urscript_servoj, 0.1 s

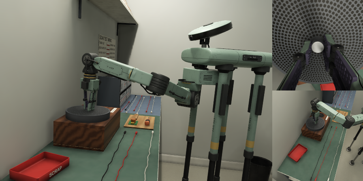R joints -44 106 80 76 76 102 97, 808 34 178, 2 -1 -100, -74 68 -2, 22. Torso joints 611. Base. Camera 864 1230 462, -25 -96 -15, -97 24 7
servoj([-0.7627, 1.8533, 1.3970, 1.3311, 1.3324, 1.7786, 1.6949])
rq_move(209)
set_torso([0.611])
set_base([0.000, 0.000, 0.0000])

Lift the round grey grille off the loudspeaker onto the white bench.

servoj([-0.8011, 1.8553, 1.3881, 1.3710, 1.3221, 1.7950, 1.6921])
rq_move(226)
set_base([0.000, 0.000, -0.0001])
